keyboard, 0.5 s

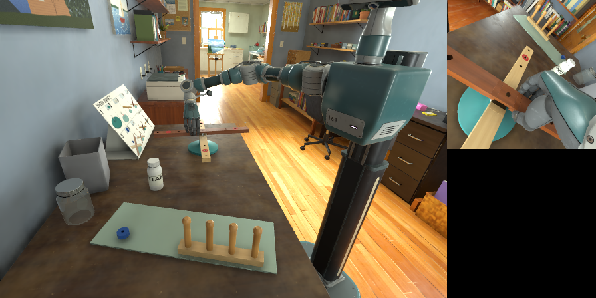R -124 437 1039, 5 100 -1, 18 -2 -98, 30, tips 15 25 124, 21 70 125, 4 70 125, -12 71 122, -28 68 110. Base. Camera 1318, 1 46 89, 100 -3 0

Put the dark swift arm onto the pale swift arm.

> f13 x15
